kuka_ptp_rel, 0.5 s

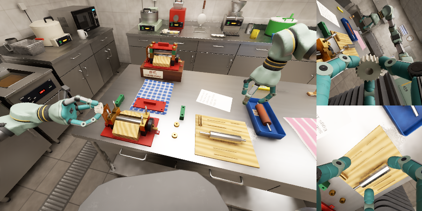R joints 115 66 -111 89 -117 113 -16, 473 -472 198, 0 0 -100, -100 -1 0, 66, tips 0 -41 147, 36 20 147, -36 20 146. L joints 49 63 -55 100 -35 68 -109, 447 169 239, 0 -100 1, 0 1 100, 33, tips 0 24 145, 22 -12 146, -21 -12 146. Torso joints 383. Base. Head -7 45. Camera 104 -15 570, 71 -8 -70, -12 -99 0

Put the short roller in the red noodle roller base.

R: PTP_REL {A1 -0.12, A2 0.32, A3 -0.05, A4 -0.41, A5 0.11, A6 -0.21, A7 -0.59}
R: GRIP(66.4)
L: PTP_REL {A1 0.25, A2 -0.15, A3 -0.15, A4 0.57, A5 -0.11, A6 -0.85, A7 0.71}
L: GRIP(18.3)
SET_base({forward 44.6, left 130.7, turn_left -10.86})
